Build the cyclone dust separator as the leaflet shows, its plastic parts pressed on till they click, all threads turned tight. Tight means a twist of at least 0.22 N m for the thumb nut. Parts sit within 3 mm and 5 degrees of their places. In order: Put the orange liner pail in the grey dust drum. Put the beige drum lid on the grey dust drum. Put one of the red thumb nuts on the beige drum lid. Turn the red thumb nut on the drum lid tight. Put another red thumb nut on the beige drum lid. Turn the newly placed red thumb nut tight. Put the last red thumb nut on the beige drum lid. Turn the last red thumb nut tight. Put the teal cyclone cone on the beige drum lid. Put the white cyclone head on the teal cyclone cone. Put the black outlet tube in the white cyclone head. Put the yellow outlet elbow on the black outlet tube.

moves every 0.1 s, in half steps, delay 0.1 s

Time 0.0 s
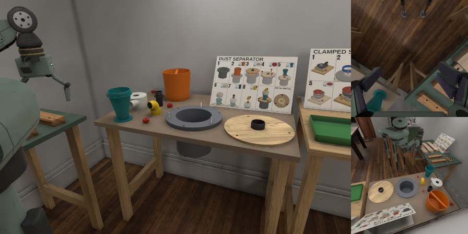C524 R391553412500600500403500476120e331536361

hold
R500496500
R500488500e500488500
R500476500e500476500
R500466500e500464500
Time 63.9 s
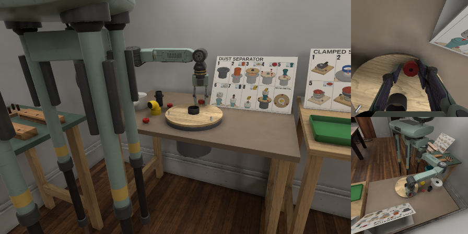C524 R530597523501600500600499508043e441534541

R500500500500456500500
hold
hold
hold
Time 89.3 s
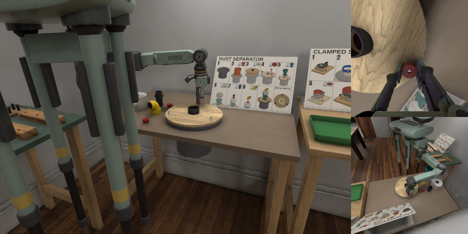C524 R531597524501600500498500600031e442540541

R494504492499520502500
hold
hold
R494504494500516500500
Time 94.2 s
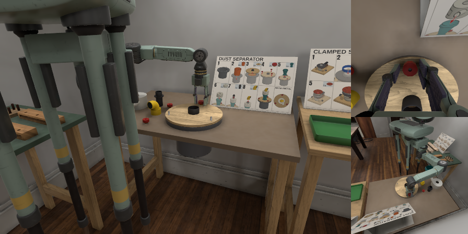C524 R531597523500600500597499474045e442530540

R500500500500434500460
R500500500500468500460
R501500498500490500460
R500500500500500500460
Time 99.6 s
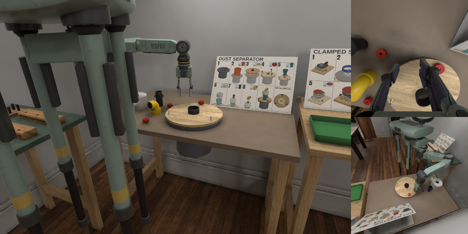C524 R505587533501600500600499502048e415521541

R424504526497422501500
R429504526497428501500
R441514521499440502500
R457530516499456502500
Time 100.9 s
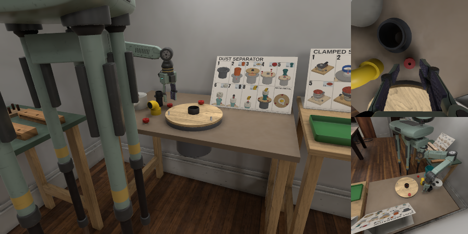C524 R487596540500600500578500563048e398520538

R502534501500492500500
R500538500
R500530500
R500520500
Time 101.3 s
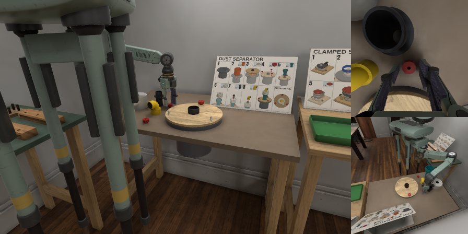C524 R487603540500600500575500566048e399523539

R500512500
hold
hold
R500498500502500501460
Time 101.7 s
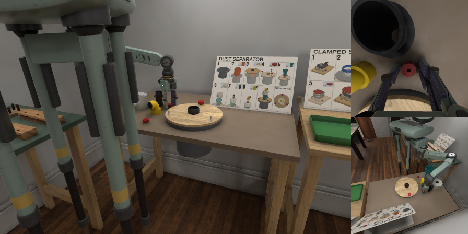C524 R487605540500600500575500566048e399524540

R500500500502500501460
R500500500500500500460
R500500500498500499460
R500500500500500500465
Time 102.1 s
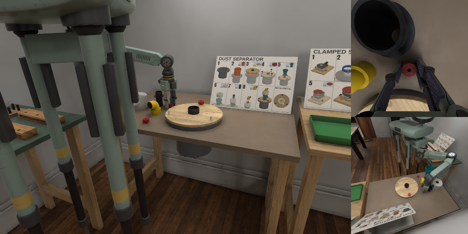C524 R487605540500600500575500566032e399524540

hold
R500500500
hold
hold
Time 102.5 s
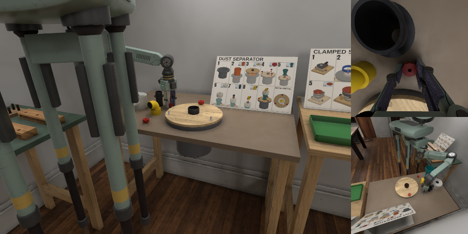C524 R487605539500600500575500566031e399524539

hold
R500480500
R500458500500502500500
R505434491500506500500
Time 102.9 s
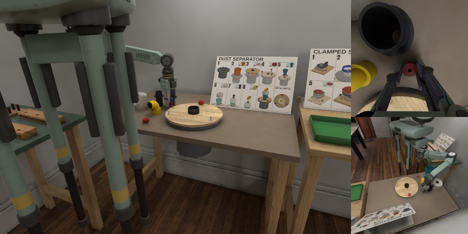C524 R487600539500600500576500565031e398521539

R516422478500510500500
R537436449500514500500
R554464423500514500500
R562480411499512502500
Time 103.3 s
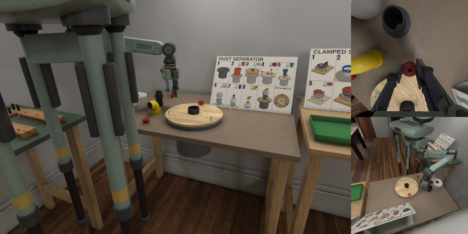C524 R495587529501600501581499558031e405514538

R565482407498512499500
R566482405498512499500
R563482407498512499500e588492501
R563482407500512500500e592520506
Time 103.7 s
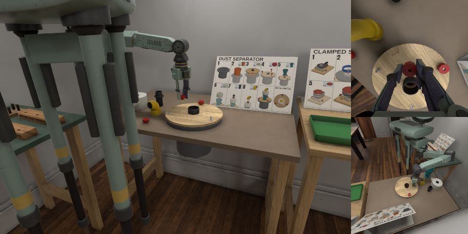C524 R509583509500600500586500551031e424511538

R565484409500512500500e595522499
R564486411498512499500e593504484
R565482407499512497500e595492473
R563482407501512498500e595492465
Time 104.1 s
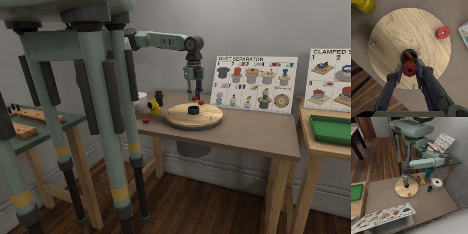C524 R523580488500600500590500543031e445513535

R560486410500510500500
R556504417498510499500
R546526435499508497500
R526544464499506497500
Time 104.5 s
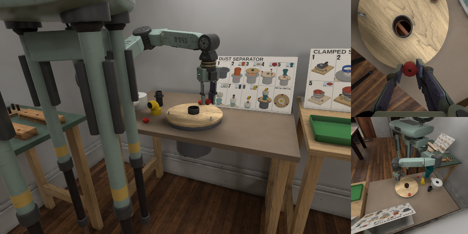C524 R535581471500600500593500536031e464513526

R507552490
R500544500
R500526500
R500514500
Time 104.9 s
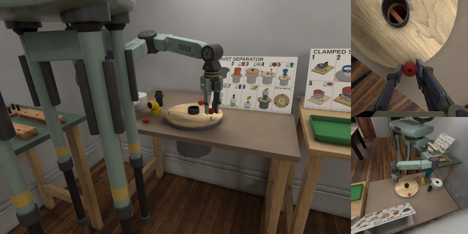C524 R536589469500600500594500535031e466517526

hold
hold
hold
R499502502
R501506503502498501500
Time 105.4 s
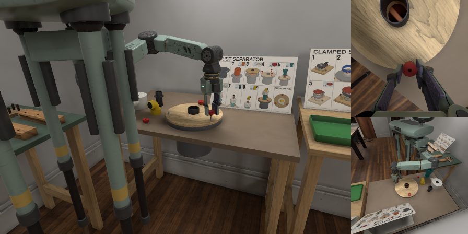C524 R536590469500600500594500535031e466518527

R502510501
R500510500
R499510502
R499510502
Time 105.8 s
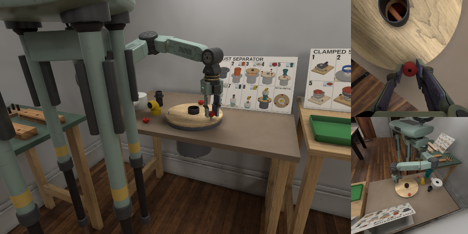C524 R536592470500600500593500536031e467518526

R500512500
R500512500
R500512500
R500510500
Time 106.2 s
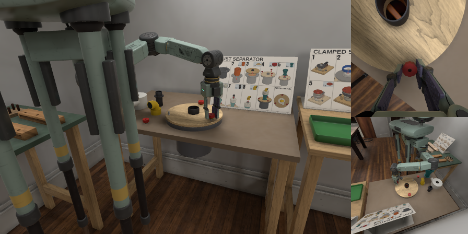C524 R536595470500600500593500536031e467519526

R500508500
hold
hold
R500500500
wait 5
R499500502502534501504
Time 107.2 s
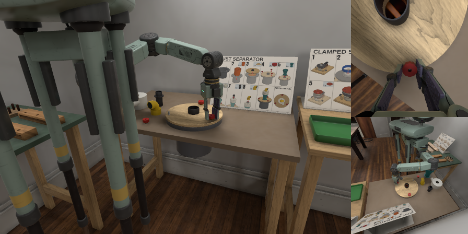C524 R536595469500600500593500536031e467520527

R499500502502572501500
R499500502502596501500
R500500500500610500500
R500500500500618500500
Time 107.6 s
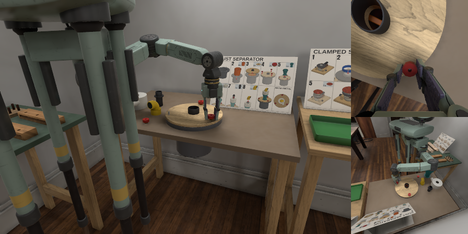C524 R536596469500600500595500469031e467523527

R500500500502616501500
R500500500499620502500
R500500500501618503500
R500500500501618503500
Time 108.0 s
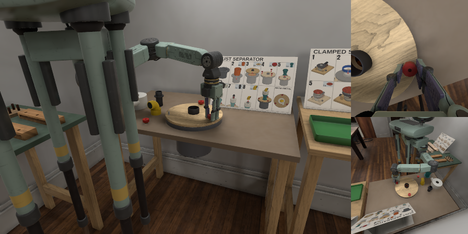C524 R536596470500600500546500411031e467527528

R500500500501620503500
R501500498501618503500
R499500497499618502500e501524504
R499500497500620500500
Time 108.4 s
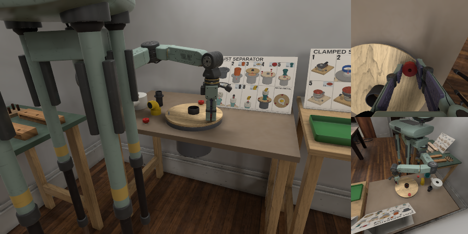C524 R536596470500600501460500408031e468531529

R499500497500620500500
R499500497499620502500
R499500497499620502500
R498500499499618502500
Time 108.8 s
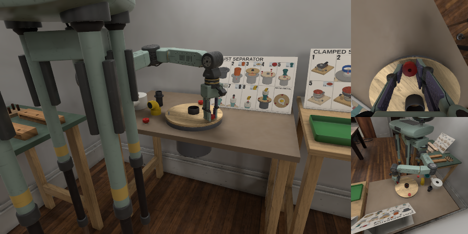C524 R536596470500600501403500474031e468534529

R498500499501620503500
R496500499501620503500
R496500499501618503500
R496500499501616503500
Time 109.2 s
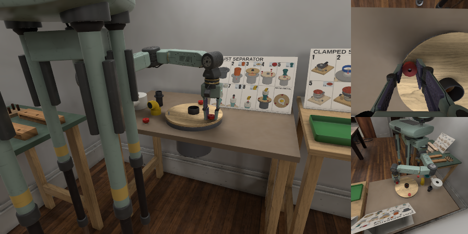C524 R536596470501600501420500561031e468535529

R498500499501618503500
R498500499501618503500
R497500501501614503500e505514497
R497500501501604503500
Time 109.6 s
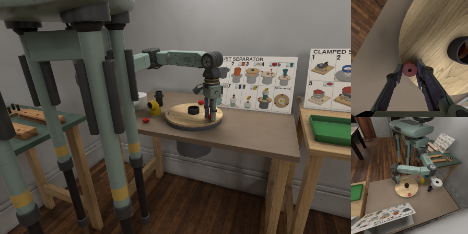C524 R536596469501600500497500600031e468538530

R497500501501584503512
R497500501502552501500
hold
hold
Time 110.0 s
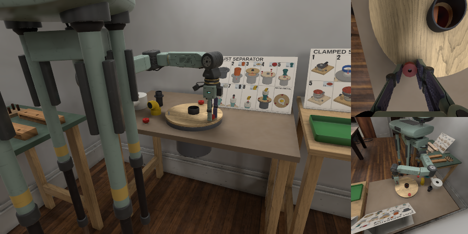C524 R536596470501600500546500589039e468539530

R501502498500494500500
R500500500500470500500
R500500500500440500500
R500500500500412500500
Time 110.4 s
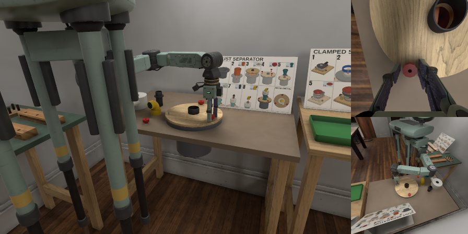C524 R536596470501600500531499595043e468538530

R500500500500392500500
R500500500500382500500
R500500500500384500500
R500500500500380500500e500498500
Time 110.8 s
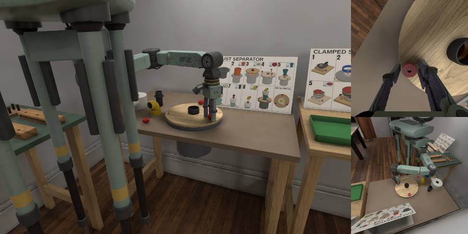C524 R536596470500600501452499588043e468536529

R500500500501382498500
R500500500501380498500
R500500500498382499500
R500500500498382499500
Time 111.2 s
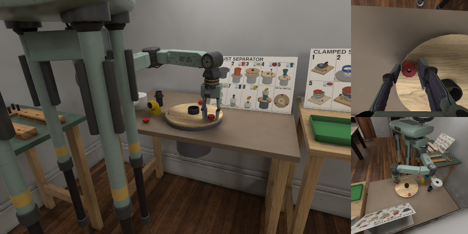C524 R536596469500600501402500518043e468534529

R500500500500380500500
R500500500500384500500
R500500500501382498500
R500500500501382498500e498490499
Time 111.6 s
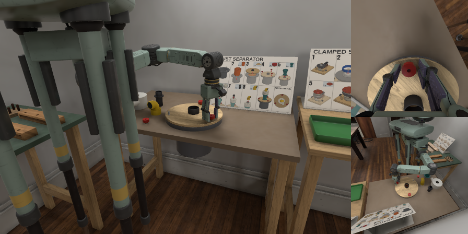C524 R536596469500600500424500435043e468531529

R500500500500380500500
R500500500500380500500
R500498500500384500500
R500500500500382500500
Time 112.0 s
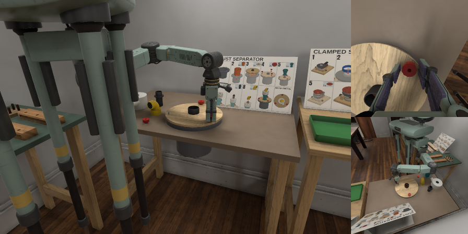C524 R536596469500600501505501400043e468528528

R502500501501382498500e498488499
R500500500501382498500
R500500500500386500500
R500500500500402500500
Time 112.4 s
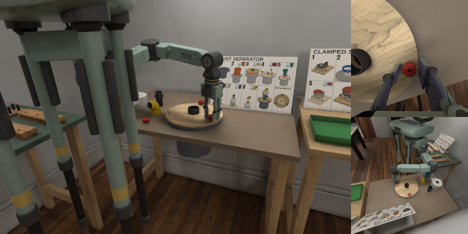C524 R536596470500600501581500442043e468525528

R500500500500426500483
R499500502500456500500
hold
R500500500
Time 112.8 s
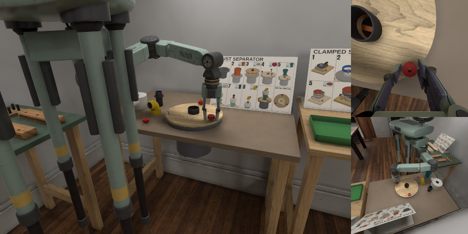C524 R536596470500600501599500484033e468523527

hold
hold
R500500500500500500492
hold
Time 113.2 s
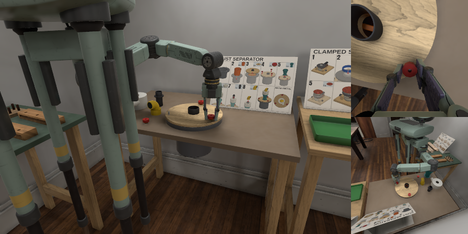C524 R536596470500600501599500484031e468523527

hold
R500500500500500500504
hold
hold
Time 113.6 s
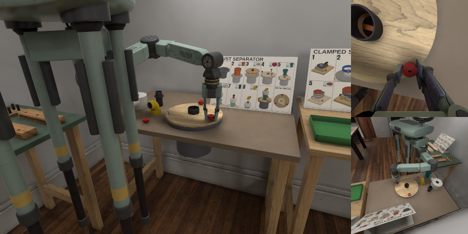C524 R536596470500600501599500484031e468523527

R500500500500530500500
R500500500500564500500
R500500500500590500500
R500500500500610500500
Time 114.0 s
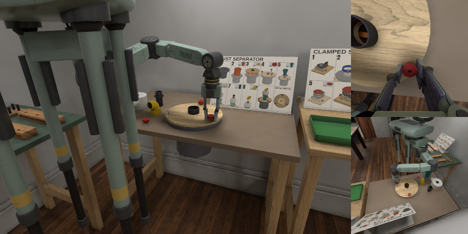C524 R536596470500600501588500453031e468525528

R498500499499616502500
R499500497499620502500
R499500497499618502500e501524504
R499500497499620502500
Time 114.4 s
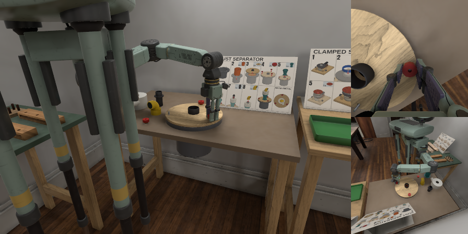C524 R536596470501600501521500402031e468529529

R498500499499618502500
R498500499501618503500
R498500499501620503500
R498500499501618503500
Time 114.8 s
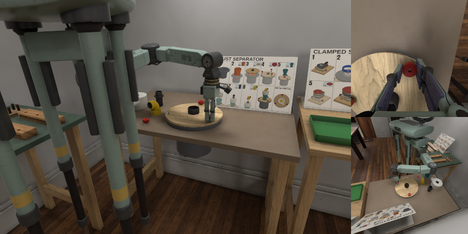C524 R536596470500600500436501423031e468532529

R498500499499618502500
R498500499499618502500
R498500499502620501500
R498500499502620501500
